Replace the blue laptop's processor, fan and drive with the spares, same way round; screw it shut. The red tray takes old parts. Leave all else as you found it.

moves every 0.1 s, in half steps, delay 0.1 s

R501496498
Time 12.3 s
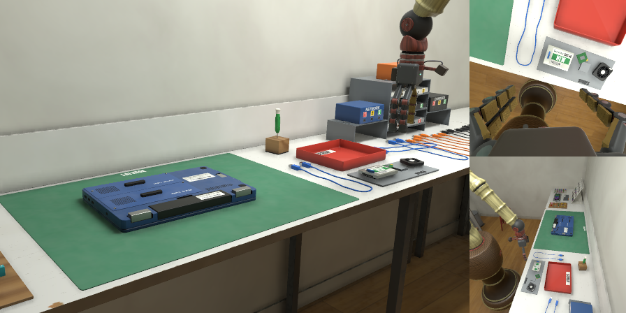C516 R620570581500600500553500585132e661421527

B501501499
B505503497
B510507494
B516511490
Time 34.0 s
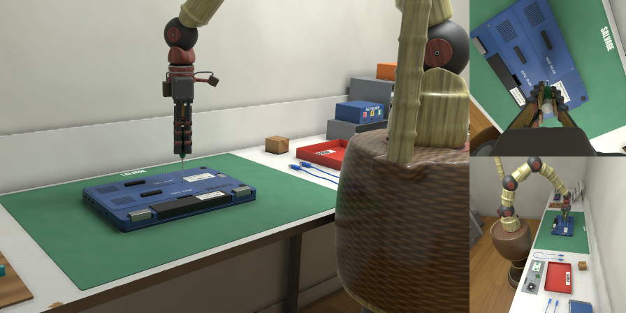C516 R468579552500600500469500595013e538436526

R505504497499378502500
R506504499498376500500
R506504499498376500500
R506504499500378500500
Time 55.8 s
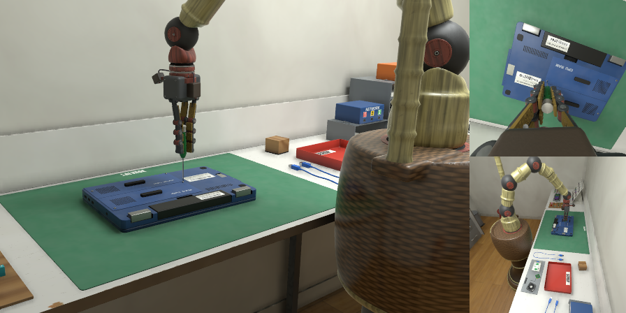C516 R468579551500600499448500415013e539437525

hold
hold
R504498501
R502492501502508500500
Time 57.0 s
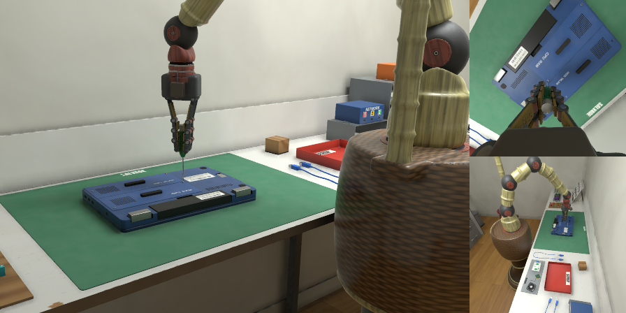C516 R468578551500600500404500526013e539436525

R502498501500622500500
R502496500500622500500
R502496500502620500500
R502496501502620500500
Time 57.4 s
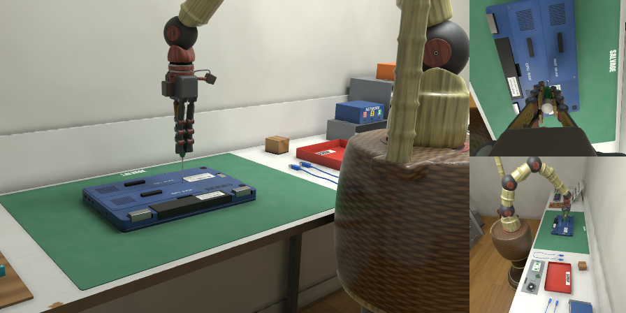C516 R468578552500600500458500591013e539436525

R502496501500620500500
R504496501500622500500
R504496501500622500500
R504496501502620500500
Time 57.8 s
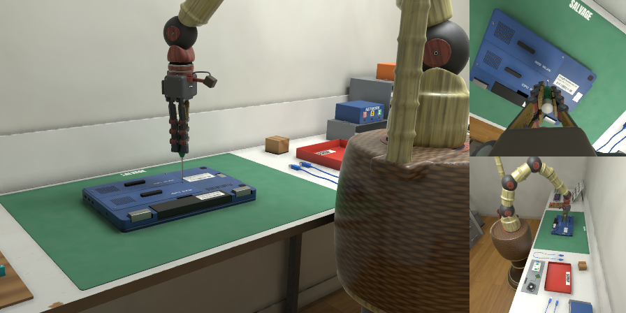C516 R468578552500600500542500591013e539436525

R504496499502620500500
R504498499500620500500
R504498499500620502500
R504496501500622502500
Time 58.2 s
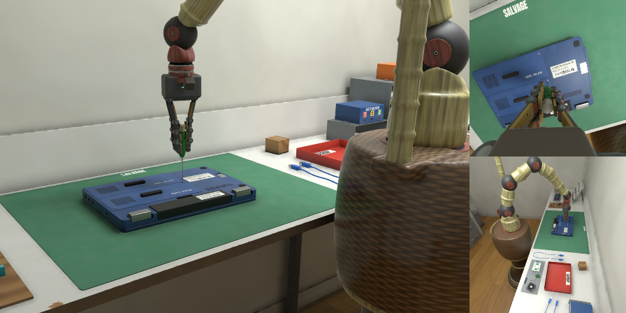C516 R468578552500600500596500527013e539437525

R504496499502622500500
R504496499500614500500
R504502499500572500500
R504506499500528500500
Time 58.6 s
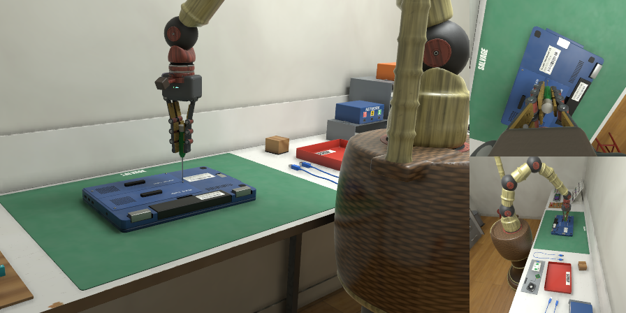C516 R468579552500600500585500448013e539436525

hold
hold
R504504499500452500500
R504504501500402500500
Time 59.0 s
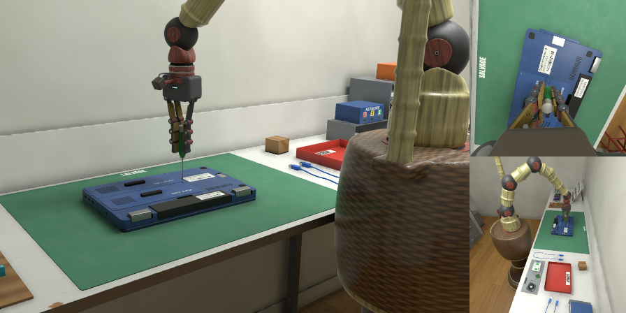C516 R468579552500600500584500445013e539437526

R504504499500378500500
R504504499500378500500
R504504499498378500500
R503504497498376500500
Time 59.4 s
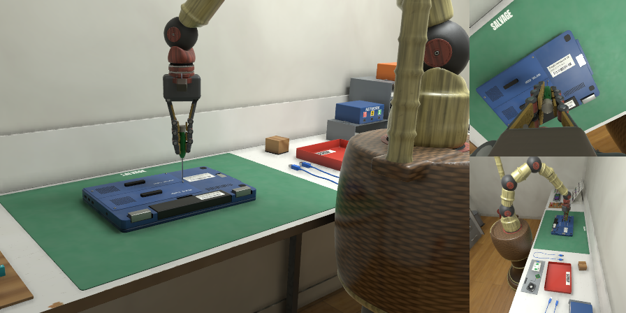C516 R468579552500600501599500515013e539437525

R503504497498376500500
R503504497498376500500
R503504497498376500500
R505504495498378500500
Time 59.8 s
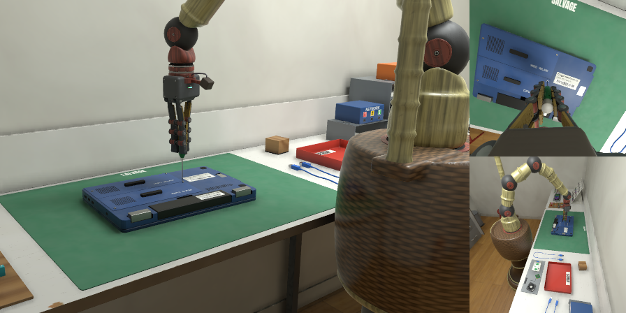C516 R468579552500600500543500590013e539437525

R505504495498378500500
R505504495498376500500
R507504496500376498500
R507504496500376498500
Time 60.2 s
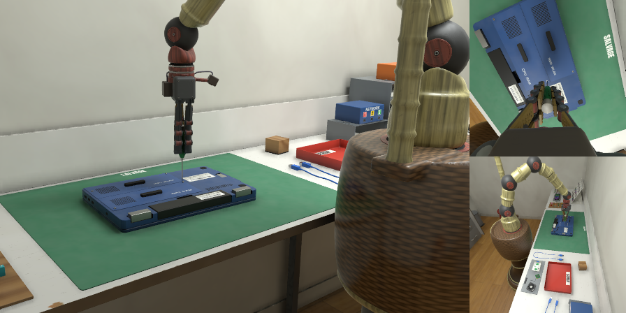C516 R468579552499600500459499591013e539437525

R507504496500376498500
R510504498498376499500
R510504498498378499500
R508504498500378498500
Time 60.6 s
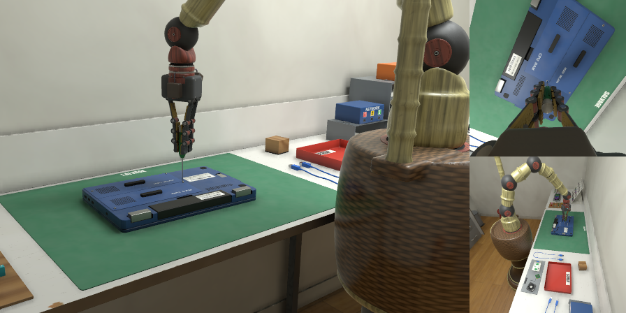C516 R468579552499600500404499527013e539437525

R508504498501376498500
R508504500500376498500
R508504500500376500500
R508504500500384500500
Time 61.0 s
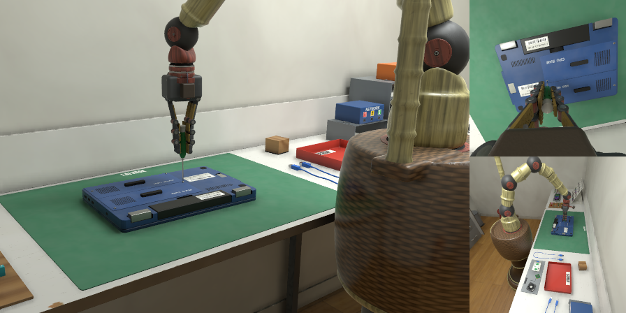C516 R468579552500600499417499445013e539437525

R506504501502424500500
hold
hold
hold
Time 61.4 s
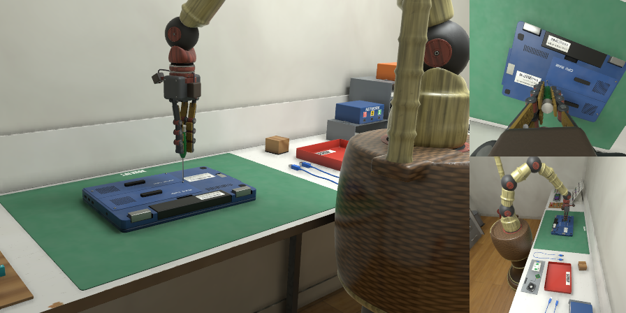C516 R468579552500600499448499415013e539437526

hold
R504498501502498500500
R504492501502506500500
R504492499502546500500
R502492500500590500500
R501494498500614500500
